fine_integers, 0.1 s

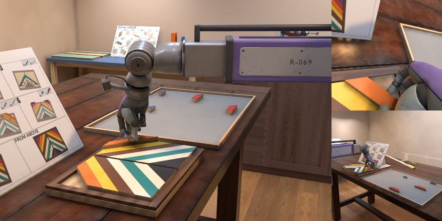R 633 97 36, -20 21 -96, 65 -70 -29, 3, tips 17 30 105, 18 64 105, 7 33 70, -8 28 64, -17 30 57. Base. Camera 227 983 392, 32 -91 -27, -94 -33 1
63303,9693,3555,-26644,-10408,1624,322,1748,3015,10482,1795,6388,10534,692,3286,7020,-810,2843,6430,-1726,3049,5682,0,0,0

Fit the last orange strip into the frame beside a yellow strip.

63268,9682,3270,-26645,-10413,1621,0,1739,3847,9864,1914,5576,10196,688,3249,7090,-855,2860,6263,-1654,3050,5754,-5,19,0
